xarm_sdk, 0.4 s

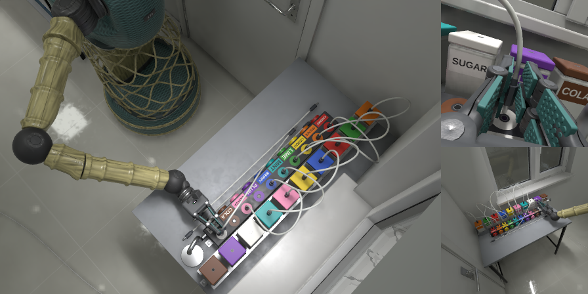R 945 -422 126, 100 -6 2, -6 -100 0, 14. Base. Camera 1115 -549 1630, -23 22 -95, 74 67 -2
arm.set_servo_cartesian([944.9, -422.4, 126.1, -7.7, -88.9, -175.7])
arm.set_gripper_position(107)
base.move(0.0, 0.0, 0.0)

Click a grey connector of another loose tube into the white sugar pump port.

arm.set_servo_cartesian([944.5, -425.4, 121.2, -8.1, -88.6, -175.3])
arm.set_gripper_position(3)
base.move(-0.1, 0.0, 0.0)
